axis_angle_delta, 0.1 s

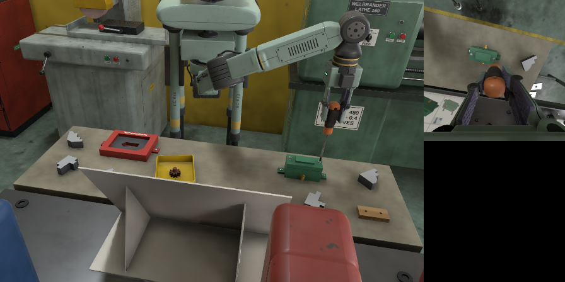R 628 364 1130, 0 0 -100, -3 100 0, 31. Base. Camera 1521 4 1594, -84 2 -54, 0 100 3

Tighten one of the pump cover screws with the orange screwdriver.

position: -0.1 0.1 0.0; rotation: 0.00 0.00 1.00 30.5; gripper: 2.2
base: 0.0 0.0 0.0
